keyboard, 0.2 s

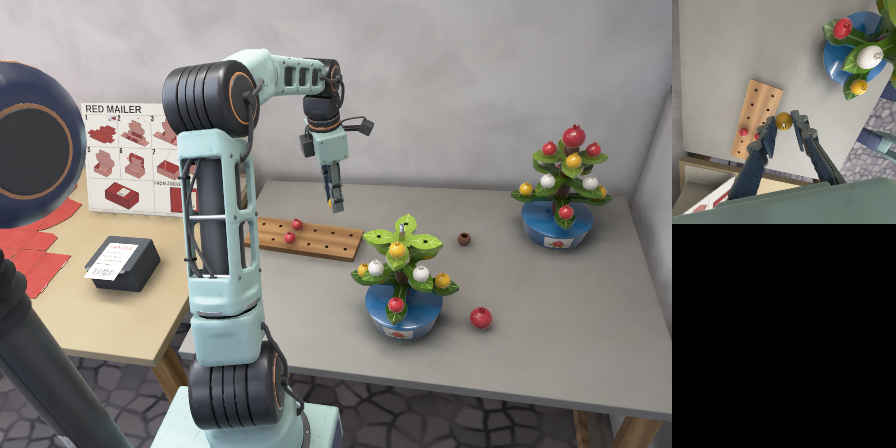R -73 688 900, 0 100 1, 31 1 -95, 27. Base. Camera 890, -6 64 76, 99 10 0

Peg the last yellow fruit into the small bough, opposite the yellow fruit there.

> d31 r22 s27 q3 x7
